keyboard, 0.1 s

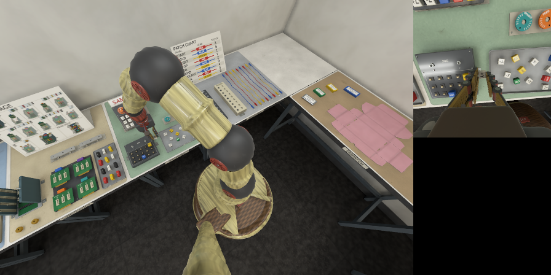R -326 796 416, 1 100 0, 88 -1 47, 19. Camera 882, 0 89 45, 100 0 0

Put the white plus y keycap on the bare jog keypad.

> a11 s11 q8 x6
